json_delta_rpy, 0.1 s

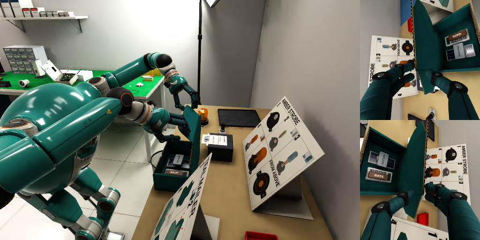R 575 -97 253, 56 48 -67, 71 12 69, 19, tips 0 -19 145, 12 18 146, -12 17 146. L 574 116 251, 57 -47 -68, -72 11 -68, 21, tips 0 19 146, 12 -20 146, -12 -19 146. Base. Camera 691 -655 615, -18 86 -48, 98 19 -2

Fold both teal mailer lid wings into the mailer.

{"right": {"position": {"x": 4.4, "y": -11.6, "z": 0.0}, "rotation": {"roll": -0.8, "pitch": 6.1, "yaw": -1.3}, "grip": 0.17}, "left": {"position": {"x": 4.7, "y": 11.7, "z": 0.2}, "rotation": {"roll": 0.3, "pitch": 5.8, "yaw": 1.2}, "grip": 0.18, "index": {"index_x": 0.0, "index_y": 1.7, "index_z": 0.1}, "middle": {"middle_x": 0.0, "middle_y": 1.5, "middle_z": 0.0}}}
